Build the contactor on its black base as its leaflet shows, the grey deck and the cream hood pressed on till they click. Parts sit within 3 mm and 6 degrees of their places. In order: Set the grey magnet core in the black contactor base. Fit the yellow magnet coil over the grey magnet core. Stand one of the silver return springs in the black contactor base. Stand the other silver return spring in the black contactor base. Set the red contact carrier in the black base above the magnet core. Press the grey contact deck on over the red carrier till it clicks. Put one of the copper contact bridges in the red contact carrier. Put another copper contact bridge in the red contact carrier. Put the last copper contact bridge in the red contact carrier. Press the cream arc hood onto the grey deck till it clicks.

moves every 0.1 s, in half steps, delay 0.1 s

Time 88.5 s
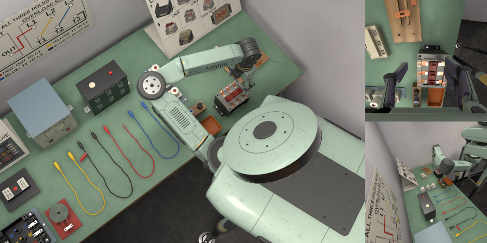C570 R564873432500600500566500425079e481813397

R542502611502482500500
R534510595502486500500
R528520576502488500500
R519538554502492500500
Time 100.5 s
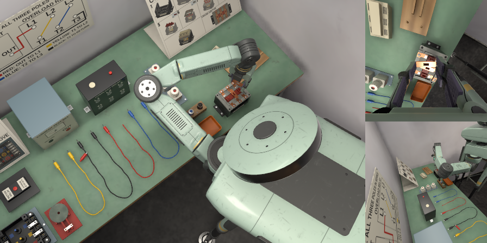C570 R560868424500600501584500445046e475822395

R465512455498540500500e465512457
R479520470498528500500e477524478
R490522486
R497520495
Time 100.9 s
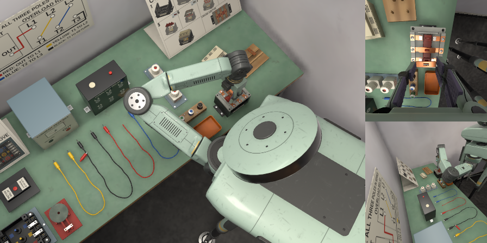C570 R553870415500600500563500423046e468824386

R500512500500500500500
R500504500
hold
hold
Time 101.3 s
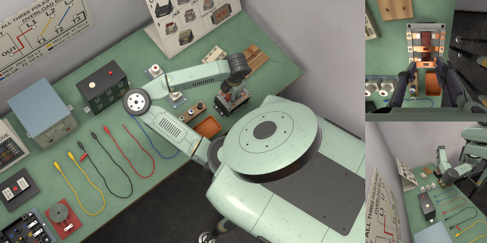C570 R552873414500600500562500421046e468826386

hold
R500512500
R500522502500500502500
R500526502
R500520500
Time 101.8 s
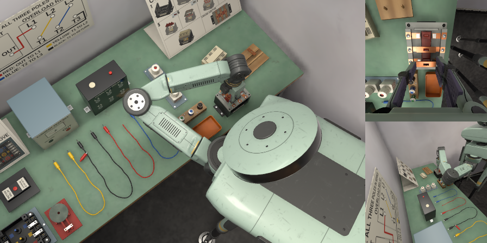C570 R552876414499600500562500421046e467827386

R500512498
R500504500
hold
hold
R500500500500500500510
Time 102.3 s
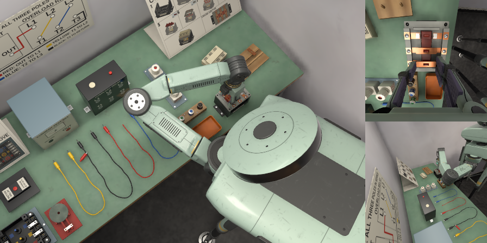C570 R552878414499600500562501421046e467828387

R500500500500500500506
hold
hold
hold
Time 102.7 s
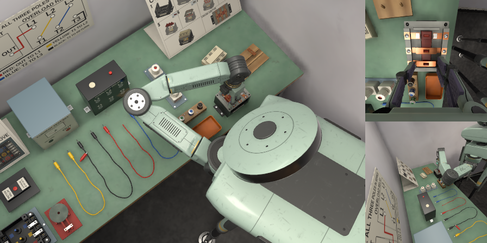C570 R552878414499600500562501421052e467828387

hold
R506480511500492500500
R516464527500480500472
R531468554500460498500
R542488576500444498500
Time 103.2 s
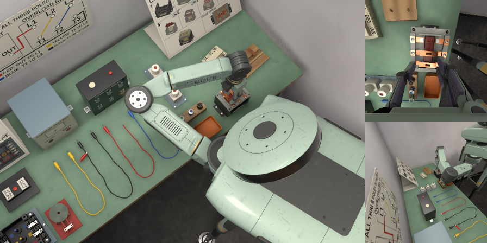C570 R554873418499600500569500427049e469825388

R548500589500434498500e554474554
R549502592500432498500e560478555
R550500590502432498500e558482551
R549500592502434498500e561480547
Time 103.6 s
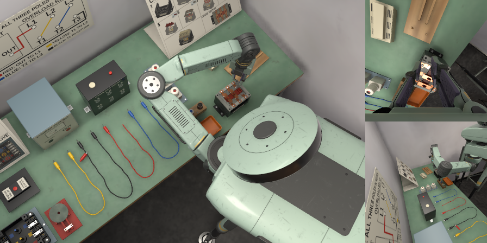C570 R563873436501600499594499465024e479819398

R549500592502432498500e565482546
R550500590502434498500
R549500592504432499500
R548502589504434499500
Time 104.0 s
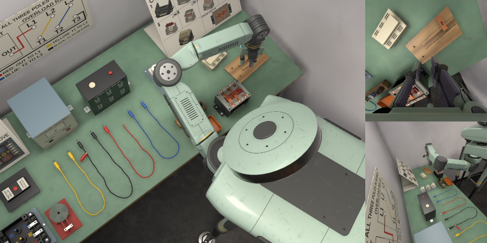C570 R573872454501600500599499511024e492816408

R546506585502436498500
R542512576502442498500
R532530560502454498500
R525548545502466498500
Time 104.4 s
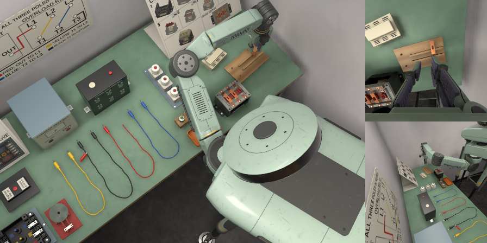C570 R582874471502600501586498552024e506815416

R514556527502482500500
R506552513502492500500
R502538502
R500524500
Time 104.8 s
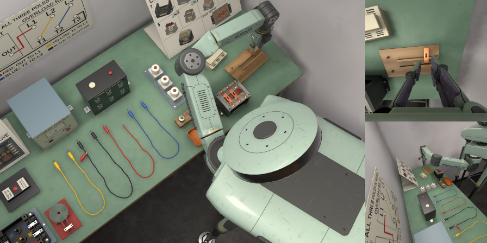C570 R585884476501600502579498562024e512820420

R500512500
hold
hold
hold
hold
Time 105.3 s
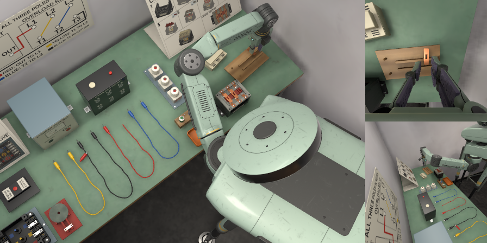C570 R585887476502600502579497561024e511821420

R500520500500498498500
R500540502
R500544502
R502530500500500500486
R502516500
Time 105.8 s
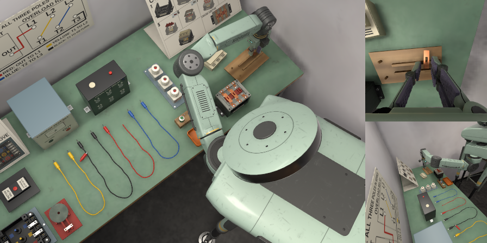C570 R584893476502600502578497562024e511824420

hold
hold
hold
hold
